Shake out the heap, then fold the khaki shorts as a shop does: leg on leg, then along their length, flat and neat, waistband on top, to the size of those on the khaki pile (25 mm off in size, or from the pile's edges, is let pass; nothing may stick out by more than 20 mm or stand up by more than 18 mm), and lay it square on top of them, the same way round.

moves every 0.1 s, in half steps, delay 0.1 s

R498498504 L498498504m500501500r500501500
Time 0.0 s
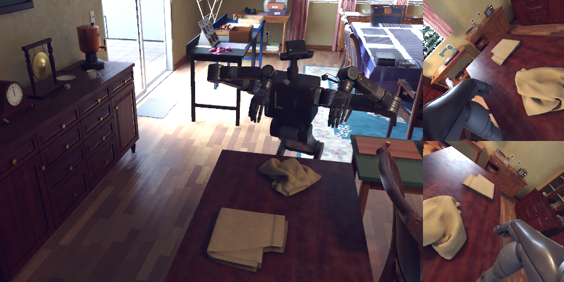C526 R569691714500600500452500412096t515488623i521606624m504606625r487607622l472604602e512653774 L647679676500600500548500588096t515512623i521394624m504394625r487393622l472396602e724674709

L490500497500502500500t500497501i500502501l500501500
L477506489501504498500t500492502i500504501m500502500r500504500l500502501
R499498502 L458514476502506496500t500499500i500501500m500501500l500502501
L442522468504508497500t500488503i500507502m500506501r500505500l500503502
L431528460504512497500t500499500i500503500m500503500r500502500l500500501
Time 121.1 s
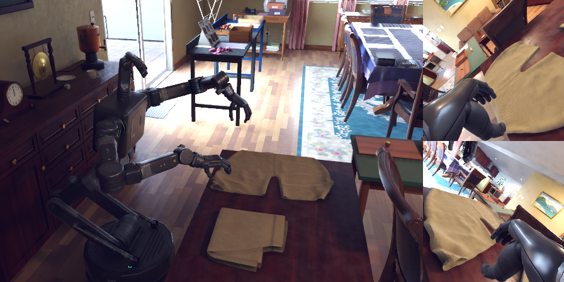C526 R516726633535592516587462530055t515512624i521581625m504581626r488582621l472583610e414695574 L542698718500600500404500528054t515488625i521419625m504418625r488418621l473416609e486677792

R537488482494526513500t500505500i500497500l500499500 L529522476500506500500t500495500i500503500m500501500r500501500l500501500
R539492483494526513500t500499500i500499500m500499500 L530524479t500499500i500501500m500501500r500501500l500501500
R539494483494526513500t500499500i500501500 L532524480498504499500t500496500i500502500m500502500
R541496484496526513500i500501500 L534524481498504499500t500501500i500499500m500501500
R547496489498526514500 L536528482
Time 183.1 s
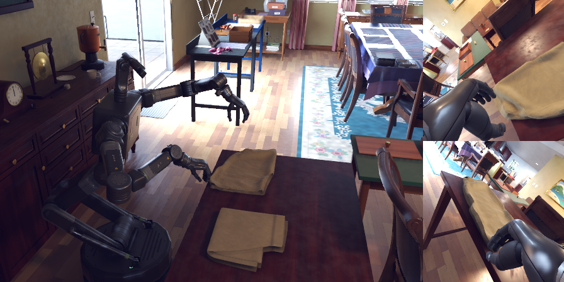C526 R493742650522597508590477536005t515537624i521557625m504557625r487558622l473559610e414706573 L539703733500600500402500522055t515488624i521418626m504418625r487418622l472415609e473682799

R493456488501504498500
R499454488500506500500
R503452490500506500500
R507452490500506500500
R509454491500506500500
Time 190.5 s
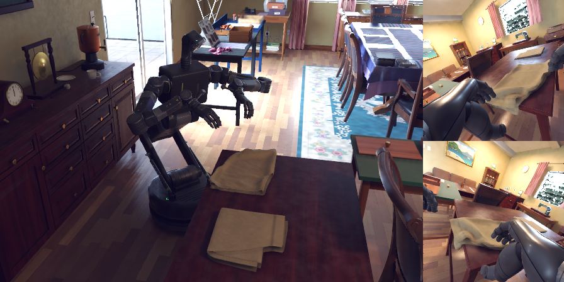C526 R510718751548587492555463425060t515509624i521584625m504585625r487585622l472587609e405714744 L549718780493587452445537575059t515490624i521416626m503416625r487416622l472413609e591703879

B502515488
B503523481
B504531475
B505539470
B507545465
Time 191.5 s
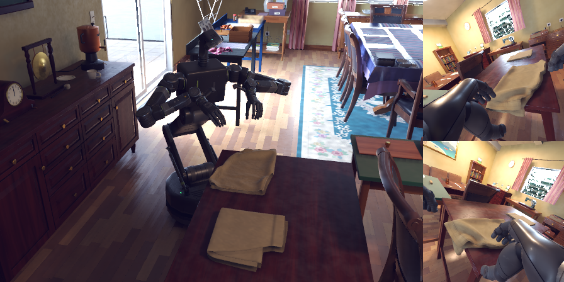C526 R520718758545587482538463415060t515509624i521584625m504585625r487585622l472587609e417714776 L564718777483587454462537585059t515490624i521416626m503416625r487416622l472413609e629703864

B512571443
B513573441
B513574440
B512573440
B512573441
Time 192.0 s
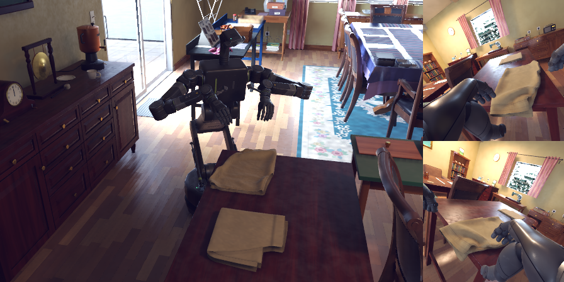C526 R531718762541587473519463409060t515509624i521584625m504585625r487585622l472587609e434714802 L579718772474587459480537591059t515490624i521416626m503416625r487416622l472413609e660703844

B512572442
B512571443
B511568445
B510563449
B510560452
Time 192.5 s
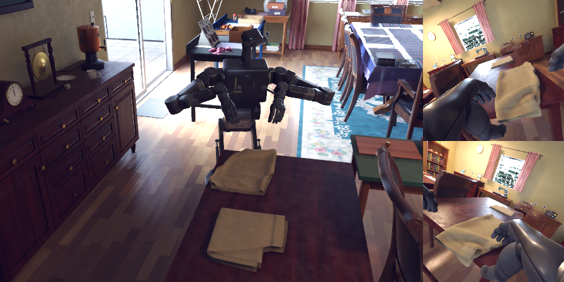C526 R542718764535587466502463407060t515509624i521584625m504585625r487585622l472587609e451714819 L590718765466587464497537593059t515490624i521416626m503416625r487416622l472413609e681703823

B509555456
B508549460
B506543465
B505537470
B504530476
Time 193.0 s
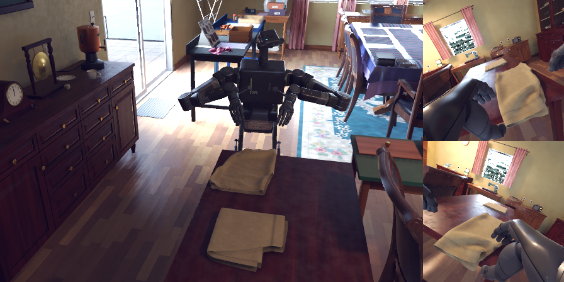C526 R550718764529587461488463408060t515509624i521584625m504585625r487585622l472587609e469714832 L598718758461587470512537592059t515490624i521416626m503416625r487416622l472413609e697703801

B503521483
B502514489
B501507495
hold
hold
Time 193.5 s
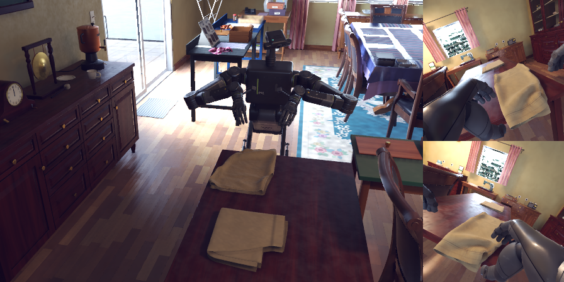C526 R553719764527587460483463409060t515509624i521584625m504585625r487585622l472587609e476714836 L601718755460587472517537591059t515490624i521416626m503416625r487416622l472413609e702703792

R503500490504498502500 L504498502
R505504476507496503500 L509498500
R511508459510494507500 L516498499
R513510451514492509500 L518498500500502500500
R514514443517490510500 L518498500
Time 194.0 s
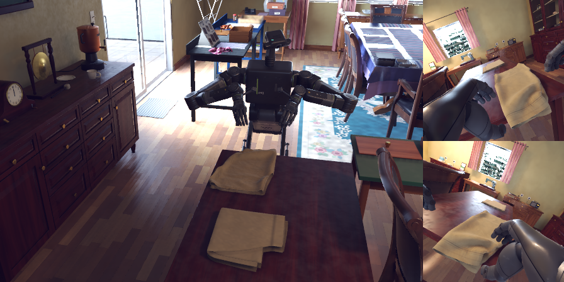C526 R554720758525590465487468406060t515509624i521584625m504585625r487585622l472587609e480713830 L603718755460587472517537591059t515490624i521416626m503416625r487416622l472413609e705702795

R512516439517490510500 L519498498
R512520437517490510500 L518498500500502500500
R512522439517490510500 L518498500
R512522439517490510500 L513498502
R509524440516490512500 L511498501497502501500
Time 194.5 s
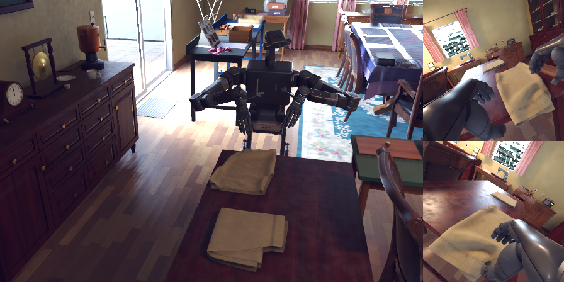C526 R558726743519597483498483402060t515509624i521584625m504585625r487585622l472587609e490710818 L607718754460587473519537591059t515490624i521416626m503416625r487416622l472413609e709701799

R509526440516490512500e544478455 L506498501
R509526440517490510500 L504496500500502500500
R507526439519490511500 L502496501
R506530436518488513500
R506532436517488515500
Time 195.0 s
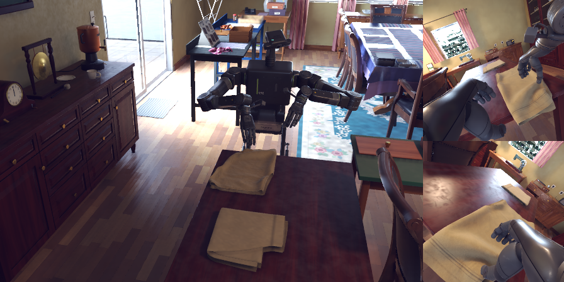C526 R560733727509600501508500400060t515509624i521584625m504585625r487585622l472587609e503705807 L609718754459587473520537591059t515490624i521416626m503416625r487416622l472413609e711701800

R506536441517488515500
R502546463514490513500 L498498504
R499552488509492509500
R493546514505496504500
R491528533
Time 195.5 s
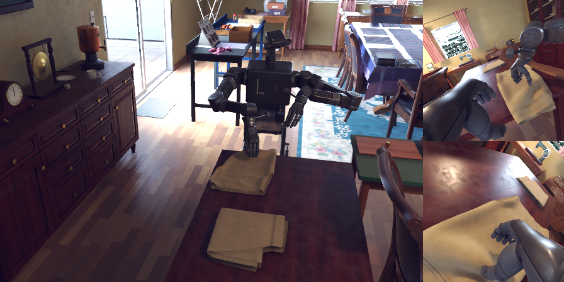C526 R561745718498599514517514402060t515509624i521585625m504585625r487585622l472587609e514705801 L609718754459587473520537591059t515490624i521416626m503416625r487416622l472413609e711701800

R488512552
R488504567e446514529
R488498572
R489498574
R489498573
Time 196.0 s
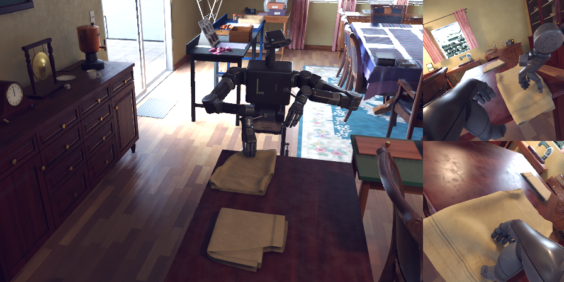C526 R558748732498599513517513402061t515509624i521585625m504585625r487585622l472587609e501709809 L609718754459587473520537591059t515490624i521416626m503416625r487416622l472413609e711701800

R489498570
R489498568
R491498569 L499498502498500499500
R491492569494504495500 L496506505493500501500
R491486569485510490500 L490516506490500502500
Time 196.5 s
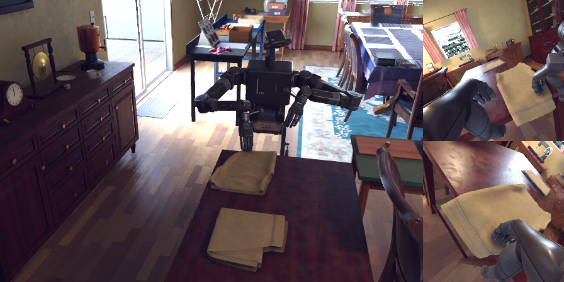C526 R555747749498599513517513402061t515509624i521585625m504585625r487585622l472587609e491712818 L609718754459587472520538590059t515490624i521416626m503416625r487416622l472413609e711701800

R493484561480512486500e452510554 L485526508488500503500
R494484548477512484500 L485530508487500505500
R495486533475510488500 L488532507487500505500
R495490524472508489500 L488532507488500503500
R496490518472508489500 L488528507489500504500
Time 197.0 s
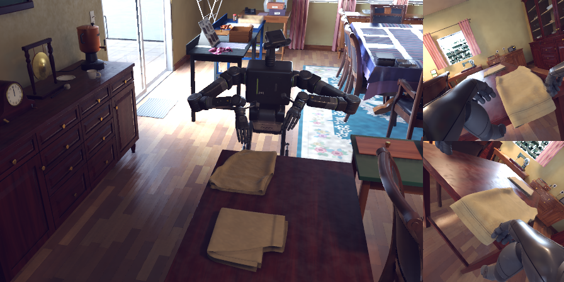C526 R554744761510599492507492401061t515509624i521585625m504585625r487585622l472587609e481716831 L606725755456582463519548586059t515490624i521416626m503416625r487416622l472413609e710709801

R497492516472508489500 L489528508489502504500
R498490514472508489500 L490526506489502504500e498522508
R498492514470508488500 L490526506489500504500e497524507
R496494513470510488500 L490526506489500504500e494526508
R498494513470508488500 L492526507489500504500e497528512
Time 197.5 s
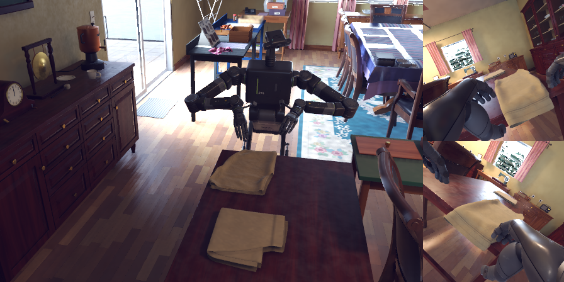C526 R554742764518593467498467406061t515509624i521585625m504585625r487585622l472587609e477722842 L603733756454577456518556581059t515490624i521416626m503416625r487416622l472413609e708716804

R499496511470508488500 L493524505489500504500
R498498508471508491500 L495524506489502504500
R499498506473508491500 L495522506489502504500
R499498506476508491500 L497520505489500504500
R499498506479506492500 L496514505492500503500
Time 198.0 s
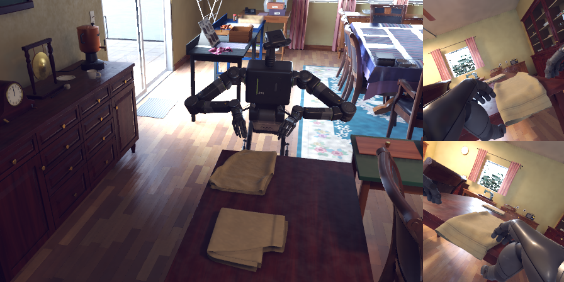C526 R554741765523580444488445417061t515509624i521585625m504585625r487585622l472587609e477730852 L601739757451571450516564575059t515490624i521416626m503416625r487416622l472413609e708722807

R500498504485504495500 L497508505495500502500
R501498503491502496500 L498504504
hold
hold
hold
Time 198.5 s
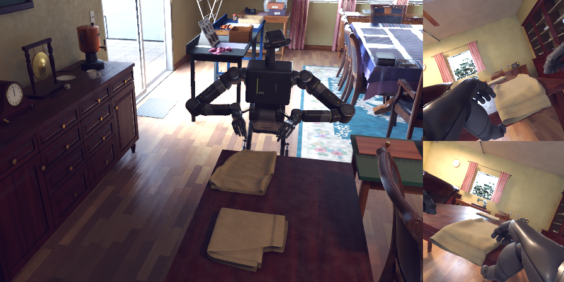C526 R554741765525573436483439423061t515509624i521585625m504585625r487585622l472587609e478733855 L600741757450569447516567573059t515490624i521416626m503416625r487416622l472413609e707724808

hold
hold
L500498500
hold
L500498500
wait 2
R502506501495500502500t500494500i500505500m500505500r500505500l501502500e500502500 L498504499497500501500t500505500i500494500m501494500r500494500l501496499
R504514497492500503500t500489500i500511500m500511500r500511500l500507498 L497512496493500501500t500511500i500489500m501489500r500489500l501491498
R504524495488500503500t500484500i500515500m500515500r500515500l500512496 L495524493490500502500t500516500i500485500m500485500r501487500l500488496
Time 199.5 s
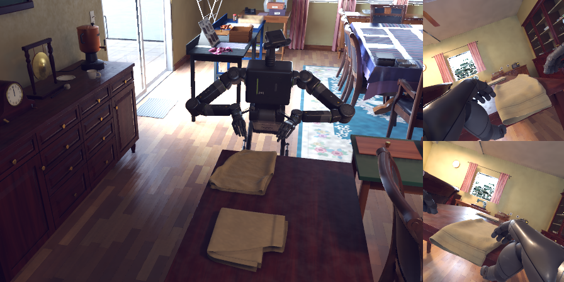C526 R554742765524572435484437424067t515506625i521588625m504588625r487588622l473589609e478733855 L600742757450568447515568572065t515493624i521413626m504413625r487412622l472411609e707724808

R506528492486500502500t500484498i500512499m500516500r500516500l500512494 L492528489488502503500t500517499i500487500m500483500r501487500l499487494
R507534490483500503500l500509496 L490532489487502505500i500492499l499491495e488524507
R507534486480500504500i500505499l499507497 L489532486485500504500i500494499r500493500
R505534485480498504500r500502500l499506497 L486532482485500504500r500495500l500499499
R506530483480498504500i500503499 L485530480485500504500l500499500
